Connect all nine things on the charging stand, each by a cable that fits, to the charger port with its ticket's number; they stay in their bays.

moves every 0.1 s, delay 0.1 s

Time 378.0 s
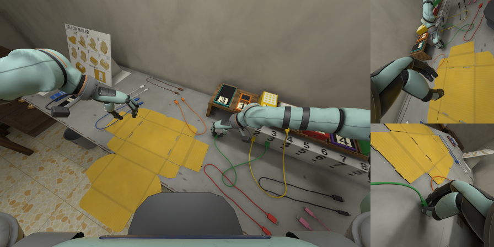C554 R538630327500600500407500538006t518529604i521550606m506547605e615555283 L450580315500600500407500462028t513481604i520441605m505440605e371537261 E500548

R501503500
hold
hold
Rt499509498i499496499m499496499
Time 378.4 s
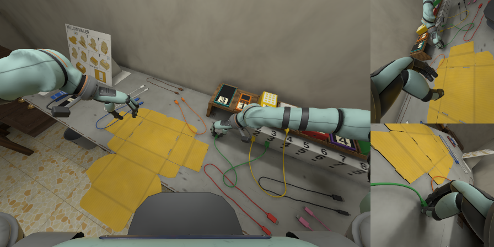C554 R538630327500600501407500538006t518529604i521550606m506546604e615556284 L450580315500600500407500462028t513481604i520441605m505440605e372537262 E500548

Rt500501500i500501500m500499500
Rt500499500m500501500
Rt500499499i500502500m500503500
Rt499499499i500503500m500504501
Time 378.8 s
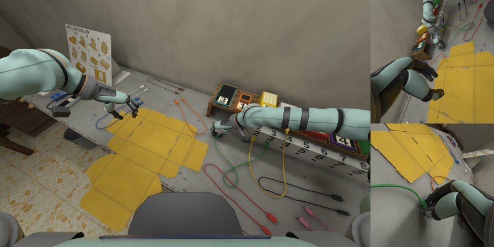C554 R538631327500600500407500538009t519526605i521550606m505546604e615556284 L450580315500600500407500462028t513481604i520441605m505440605e372537262 E500548

Rt499499500i500504500m500504501
Rt497493500i500508500m500510501
Rt496493500i500508500
Rt496496500i499505500
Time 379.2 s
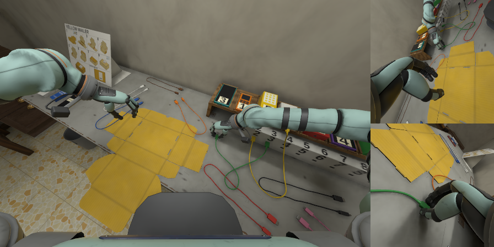C554 R538631327500600500407500538017t518524605i521555606m505552605e615556283 L450580315500600500407500462028t513481604i520441605m505440605e371537261 E500548

Rt497499500i499501500
hold
hold
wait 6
R501490500
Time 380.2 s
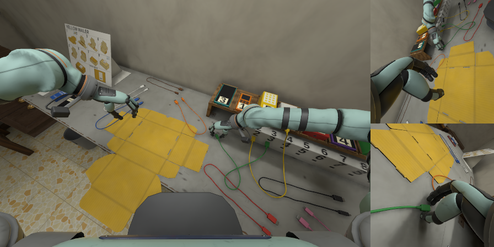C554 R538631327500600500407500538026t513520605i520559606m505559605e615556283 L450580315500600500407500462028t513481604i520441605m505440605e371537261 E500548

R502475502
R503466504
R504464508
R503472508t499500500
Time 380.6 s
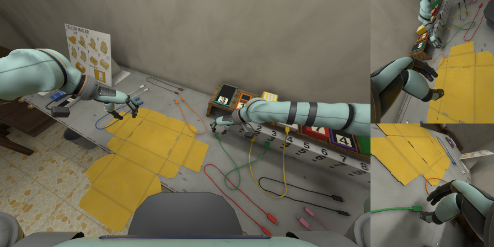C554 R539622328500600500407500538026t513520605i520559606m505559605e616551282 L450580315500600500407500462028t513481604i520441605m505440605e371537261 E500548

R502487504
hold
hold
hold
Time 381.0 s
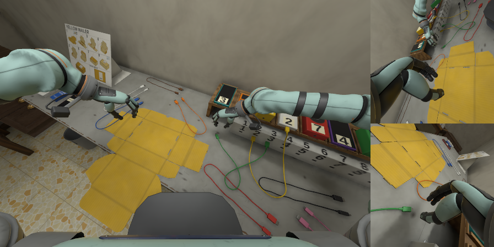C554 R540615330500600500407500538026t513519605i520559606m505559605e617547282 L450580315500600500407500462028t513481604i520441605m505440605e371537261 E500548

hold
R500486495
R500472491500499500500e503482495
R499460488500498500500
